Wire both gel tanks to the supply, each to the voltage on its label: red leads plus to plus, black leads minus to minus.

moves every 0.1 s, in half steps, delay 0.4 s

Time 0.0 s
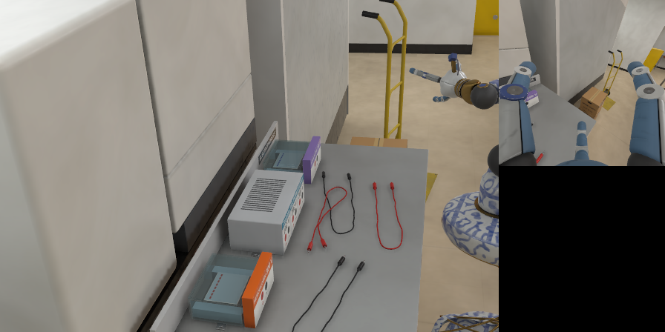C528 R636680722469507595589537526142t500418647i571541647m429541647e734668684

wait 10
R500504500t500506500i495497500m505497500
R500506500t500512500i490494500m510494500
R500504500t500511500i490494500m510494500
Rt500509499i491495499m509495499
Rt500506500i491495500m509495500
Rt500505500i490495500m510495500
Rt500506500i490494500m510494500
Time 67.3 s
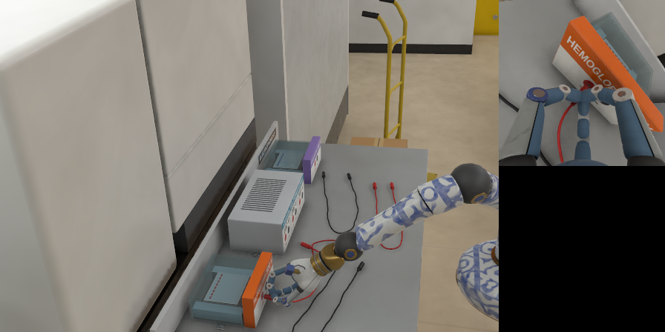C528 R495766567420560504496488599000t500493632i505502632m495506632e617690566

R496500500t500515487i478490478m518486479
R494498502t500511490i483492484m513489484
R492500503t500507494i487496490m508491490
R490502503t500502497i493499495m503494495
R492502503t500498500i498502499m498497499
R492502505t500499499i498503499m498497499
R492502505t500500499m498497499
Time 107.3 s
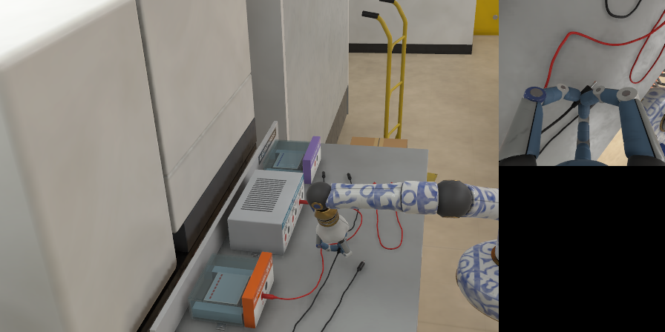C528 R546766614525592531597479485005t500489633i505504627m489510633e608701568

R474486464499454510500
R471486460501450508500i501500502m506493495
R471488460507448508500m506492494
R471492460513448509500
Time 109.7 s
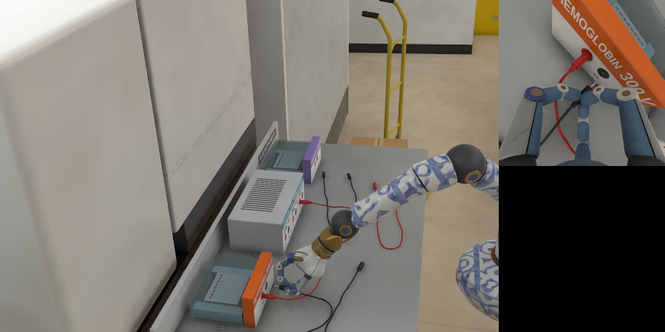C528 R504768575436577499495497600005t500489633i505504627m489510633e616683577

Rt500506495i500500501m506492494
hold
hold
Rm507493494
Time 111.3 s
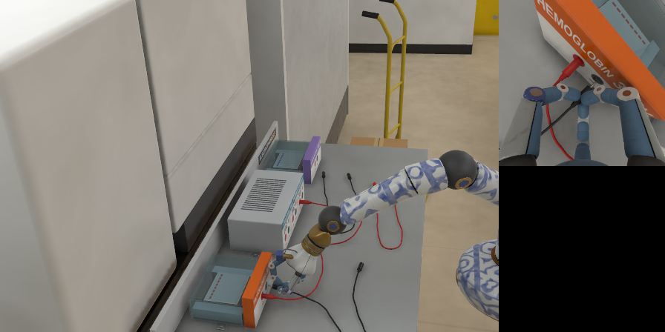C528 R500768577441581498498502600006t500489633i506504627m488509633e612687578

R498504504500500502500
R498502502500502504500
R498500502502502504500
hold
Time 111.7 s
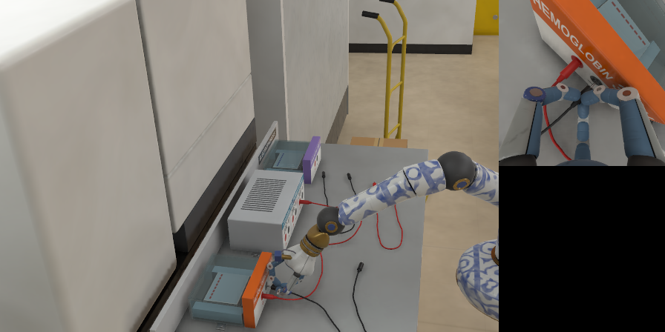C528 R499769577441581497498502600006t500489633i506504627m488509633e611688578

hold
hold
hold
R500498500502502504500t500508495i500499501m508491493
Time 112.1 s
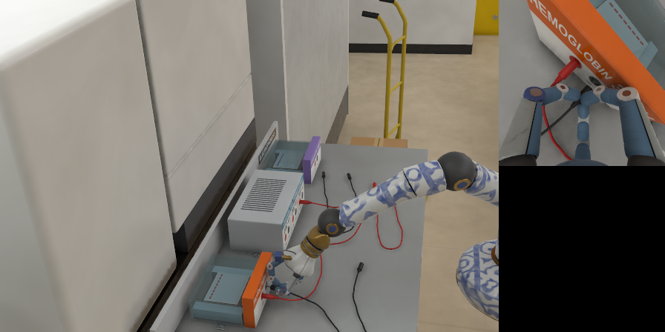C528 R498769577439579498499501600006t500489633i506504627m489510633e611688578

R498494500501502508500t500510492i496497498m512490489
R498494500502502506500t500511492m512489489
R498498502502502506500
R498498502501502508500t500512491m513489488
R498496502503502510500t500513490i496497498m515488486
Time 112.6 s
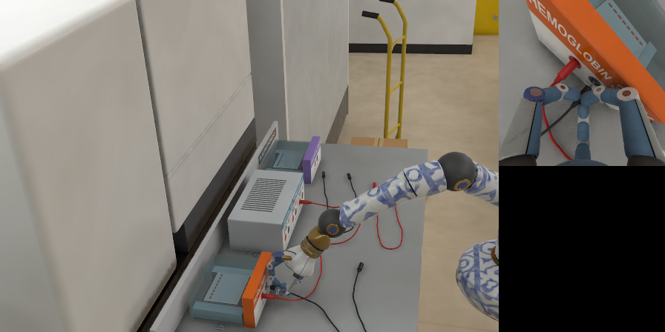C528 R498769577438578499499500600006t500489633i505504627m489510633e612688577

R496496502503502512500t500514489i495496497m516487484
R494496504505504514500t500515488m517486483
R494496506505504516500
R494496504505504516500i498497500
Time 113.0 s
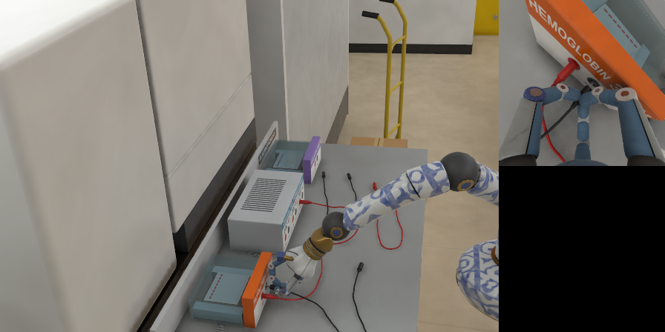C528 R498769577434575501501499600004t500489633i504503626m489509633e613687576

Ri499498502
R498496504500502504500i500499503
hold
Ri501499504m517485482
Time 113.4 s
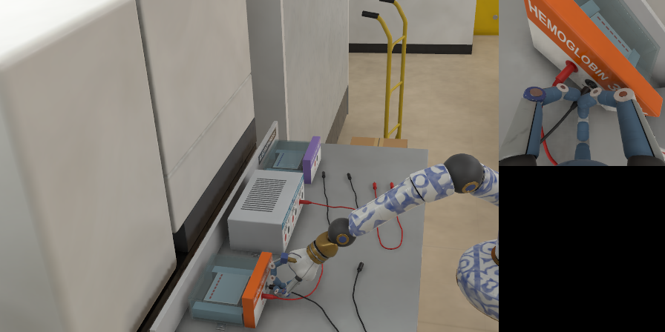C528 R497768578427568505503496600002t500489633i501501623m489509633e615687573

hold
hold
Rt500516487i502500505
Rt500512490i501500504m514489487
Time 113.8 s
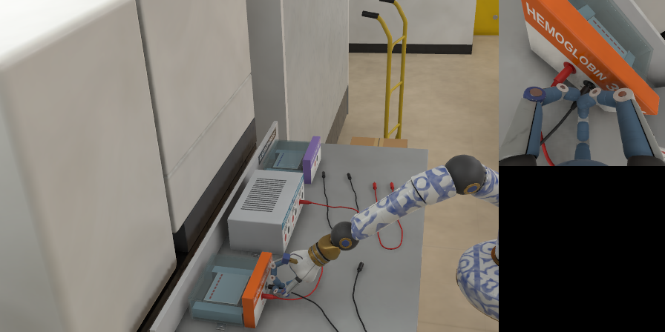C528 R497768578424565506504496600002t500489634i501501623m489509633e615687572

R498498502t500504497i500500501m505495496
R500500502t500499500i500500499m499500500
Rt500498500i501501500m499501500
R502500500t500498500i502501500m498501500
R504502498t500498500i503502501m498501500
R506502498502498502500t500495499i505503502m496502499
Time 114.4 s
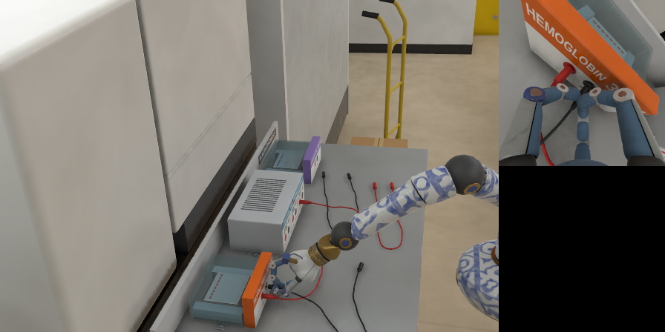C528 R497768578424565506504495600002t500489634i501501623m489509633e615687572

R514502499509490509500i508504506m497500500
R522504497515484513500t500496499i509505507m499499500
R516502495509488509500t500500499i508504506m500498500
R506500496i505503504
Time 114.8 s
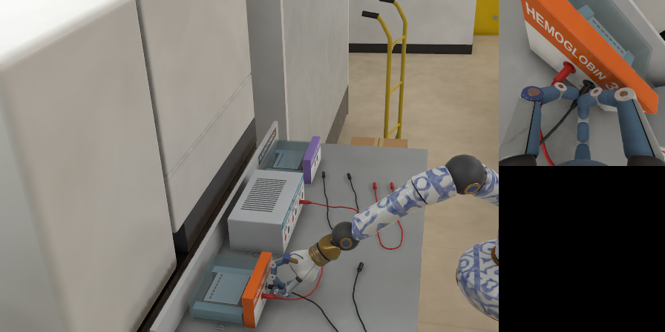C528 R497768578424565506505495600006t500486634i502502623m487510633e615687572

hold
R500500500500500500500i502501501
Ri501501501m501499500
hold
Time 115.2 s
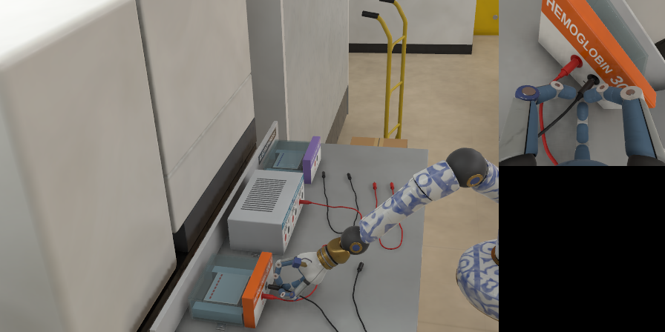C528 R500768577419559504497488599017t500482633i511507630m485510633e617683575

hold
Rt500503500i497498500m503498499
R498500500t500505500i496497500m505497499
Ri496497500
Rt500504500i496497500m504497500
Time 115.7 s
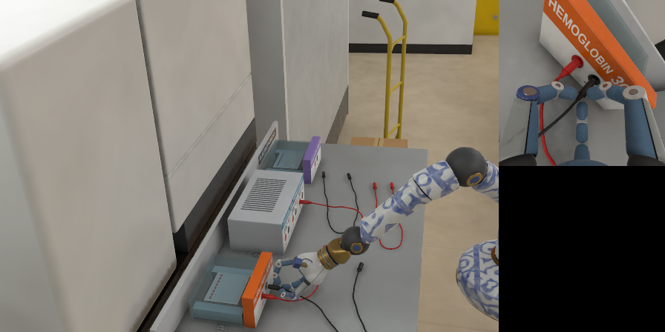C528 R500769577419559504496488599018t500483632i514509633m485509633e617683575

Rt500504501i500501500m504498501
R498500502t500504500i500501499m504498500
R496500502t500503498i494497496m504497497
R494500502t500504497i492495496m506496495
R492500501
